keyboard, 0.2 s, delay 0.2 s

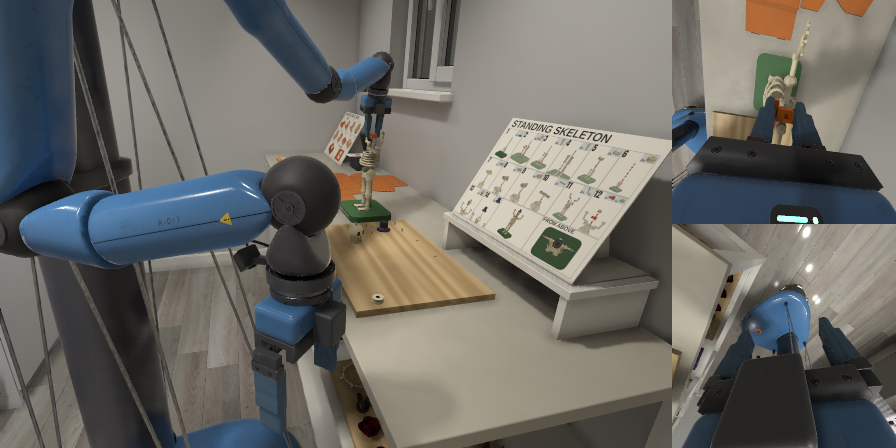R -33 327 349, -1 100 0, -49 0 -87, 94. L 129 175 1368, -6 98 20, 97 1 25, 27. Base. Camera 466, 1 35 94, 100 -2 0

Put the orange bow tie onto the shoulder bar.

L> a1 f8 x26
